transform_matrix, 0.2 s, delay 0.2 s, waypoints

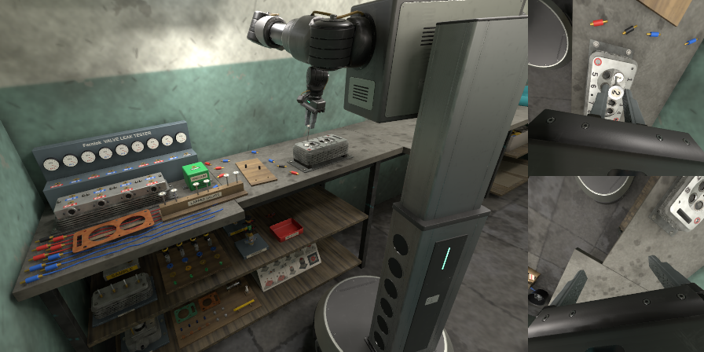R 450 -261 1102, 0 0 -100, 48 88 0, 110. L 474 137 1001, 19 5 -98, 95 25 19, 26. Base. Camera -598 597 1341, 87 -19 -45, -24 -97 -6
right matrix: -0.879 0.476 -0.003 0.450 0.476 0.879 0.002 -0.261 0.003 0.000 -1.000 1.102; gripper: 0.110
left matrix: -0.256 0.949 0.186 0.474 0.967 0.250 0.052 0.137 0.003 0.194 -0.981 1.001; gripper: 0.026
base: 0.000 0.000 0.000

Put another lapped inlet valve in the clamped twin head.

right matrix: -0.886 0.464 0.000 0.450 0.464 0.886 -0.002 -0.261 -0.001 -0.001 -1.000 1.103
left matrix: -0.258 0.945 0.201 0.497 0.966 0.253 0.051 0.099 -0.003 0.207 -0.978 0.990; gripper: 0.000
base: 0.000 0.000 -0.001
